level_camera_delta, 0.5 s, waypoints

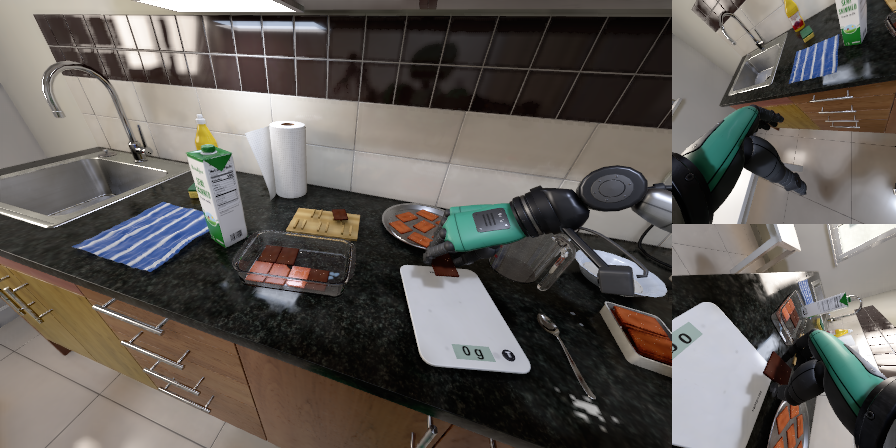R 208 282 322, -4 91 42, -100 -5 1, 24, tips 15 20 125, 15 73 125, 7 44 66, -10 42 59, -22 41 54. L -494 157 43, 0 100 0, 31 0 -95, 96, tips 15 12 123, 21 -106 124, 4 -106 125, -13 -107 122, -28 -104 102. Base. Head -19 25. Camera 1294, 3 55 84, 100 -5 0

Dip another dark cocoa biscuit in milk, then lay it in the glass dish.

R313520580503507502485t501507499i501493499m500500500r500500500l500500500 L500500500 B500500500
